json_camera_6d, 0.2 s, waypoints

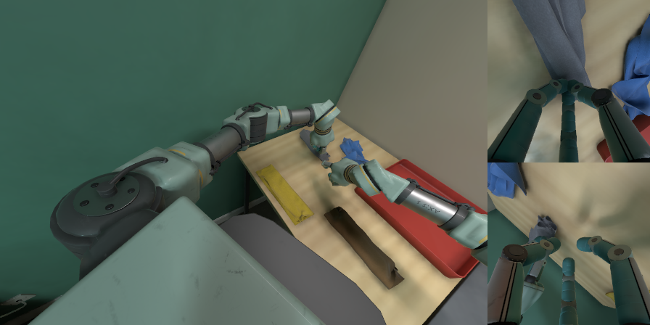R 351 28 650, 9 -4 99, -88 46 10, 25, tips 0 -21 147, 18 10 147, -17 10 147. L 357 -62 759, 33 44 83, 78 -62 2, 0, tips 0 5 149, 6 -4 150, -6 -4 148. Base. Camera 590, 0 -64 -77
{"right": {"position": [0.351, 0.028, 0.650], "rotation": [0.465, 0.885, -0.003, -0.880, 0.463, 0.102], "gripper": 0.025, "thumb": [0.000, -0.021, 0.147], "index": [0.018, 0.010, 0.147], "middle": [-0.017, 0.010, 0.147]}, "left": {"position": [0.357, -0.062, 0.759], "rotation": [-0.531, -0.643, 0.552, 0.781, -0.624, 0.023], "gripper": 0.000, "thumb": [0.000, 0.005, 0.149], "index": [0.006, -0.004, 0.150], "middle": [-0.006, -0.004, 0.148]}, "base": [0.000, 0.000, 0.000]}

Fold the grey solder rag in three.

{"right": {"position": [0.351, 0.028, 0.650], "rotation": [0.465, 0.885, -0.004, -0.880, 0.463, 0.102], "gripper": 0.026, "thumb": [0.000, -0.021, 0.147], "index": [0.018, 0.011, 0.147], "middle": [-0.017, 0.010, 0.147]}, "left": {"position": [0.356, -0.067, 0.753], "rotation": [-0.531, -0.643, 0.552, 0.781, -0.624, 0.024], "gripper": 0.000, "thumb": [0.000, 0.004, 0.147], "index": [0.003, -0.002, 0.147], "middle": [-0.003, -0.002, 0.146]}, "base": [0.000, 0.000, 0.000]}
